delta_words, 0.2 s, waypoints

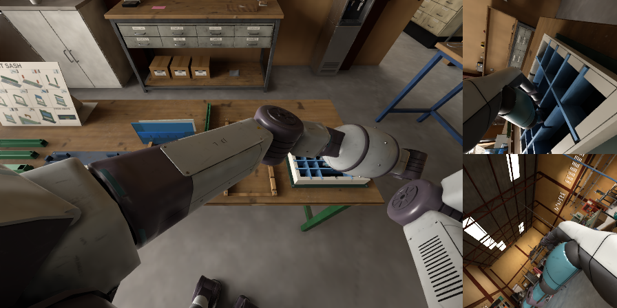R 645 -148 73, 89 -15 42, 37 -30 -88, 119, tips 21 -14 152, 30 130 154, 6 130 155. L 413 626 401, -60 80 6, -2 5 -100, 1, tips 21 -48 153, 33 -69 155, 8 -69 154. Base. Head 24 55. Camera 1427, 0 82 57, 100 0 0

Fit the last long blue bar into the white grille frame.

R right 0 L up 2 open 1t500501500i500499500m500499500 B500500500
